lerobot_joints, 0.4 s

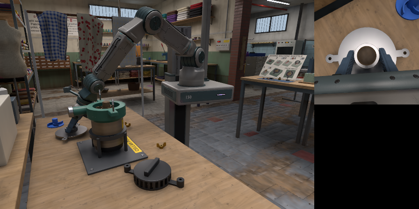R joints 56 60 -21 87 -6 9 44, 227 -654 34, -11 -51 -85, -98 19 1, 52. Torso joints 531. Base. Camera 1102 -509 355, -93 26 -27, 28 96 -1
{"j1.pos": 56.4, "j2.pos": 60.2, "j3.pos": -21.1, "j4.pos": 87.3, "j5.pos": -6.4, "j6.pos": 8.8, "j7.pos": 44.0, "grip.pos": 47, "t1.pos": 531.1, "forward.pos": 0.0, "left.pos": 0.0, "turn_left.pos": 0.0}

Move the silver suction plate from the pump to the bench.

{"j1.pos": 56.1, "j2.pos": 61.5, "j3.pos": -21.4, "j4.pos": 86.7, "j5.pos": -6.1, "j6.pos": 8.7, "j7.pos": 44.5, "grip.pos": 38, "t1.pos": 531.2, "forward.pos": 0.0, "left.pos": 0.0, "turn_left.pos": 0.0}
